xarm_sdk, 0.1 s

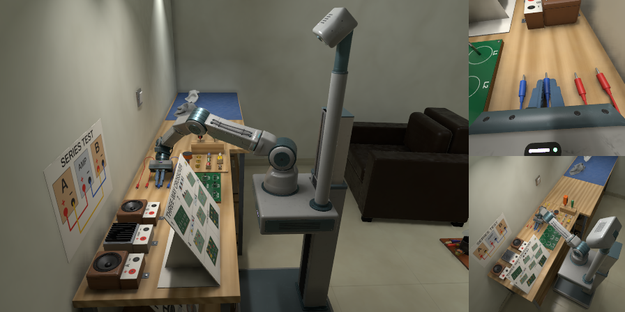R 617 -141 15, 3 81 -58, 100 -3 0, 11. Base. Camera 319 1203 779, -4 -91 -42, -100 4 1
arm.set_servo_cartesian([617.1, -141.5, 15.1, 179.6, -54.5, 88.4])
arm.set_gripper_position(83)
base.move(0.0, 0.0, 0.0)

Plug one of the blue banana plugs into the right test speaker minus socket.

arm.set_servo_cartesian([615.7, -139.8, 22.0, 179.6, -54.5, 88.5])
arm.set_gripper_position(0)
